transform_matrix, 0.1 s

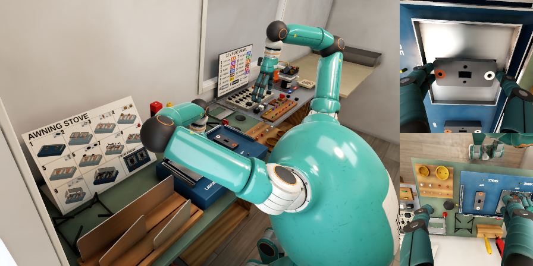R 312 -210 323, 1 1 -100, -1 100 1, 126, tips 0 -75 146, 12 74 147, -12 74 147. L 445 62 83, 1 -1 -100, 99 -15 1, 114, tips 0 65 146, 12 -66 146, -12 -66 146. Base. Camera 6 748 752, 44 -71 -55, -83 -56 5
right matrix: -1.000 -0.008 0.012 0.312 -0.007 1.000 0.007 -0.210 -0.012 0.007 -1.000 0.323; gripper: 0.126; thumb: 0.000 -0.075 0.146; index: 0.012 0.074 0.147; middle: -0.012 0.074 0.147
left matrix: 0.146 0.989 0.010 0.445 0.989 -0.146 -0.014 0.062 -0.012 0.012 -1.000 0.083; gripper: 0.114; thumb: 0.000 0.065 0.146; index: 0.012 -0.066 0.146; middle: -0.012 -0.066 0.146
base: 0.000 0.000 0.000

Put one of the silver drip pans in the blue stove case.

right matrix: -0.999 -0.028 0.031 0.318 -0.027 0.999 0.026 -0.221 -0.031 0.025 -0.999 0.327
left matrix: 0.146 0.989 0.010 0.446 0.989 -0.146 -0.013 0.061 -0.012 0.012 -1.000 0.084; gripper: 0.116; thumb: 0.000 0.068 0.145; index: 0.012 -0.066 0.147; middle: -0.012 -0.065 0.146
